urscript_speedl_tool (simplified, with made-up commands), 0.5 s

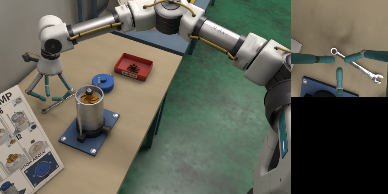R -270 762 673, -12 98 -16, 60 20 77, 23, tips 0 -18 168, 16 9 168, -15 9 168. Base. Camera 1573, 9 71 70, 99 -12 0

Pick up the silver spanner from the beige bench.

speedl(in_tool([0.001, -0.010, 0.076, 0.01, 0.01, 0.02]), a=5)
rq_move(222)
set_thumb([0.000, 0.000, 0.000])
set_index([0.000, 0.000, 0.000])
set_middle([0.000, 0.000, 0.000])
set_base([0.000, 0.000, 0.000])
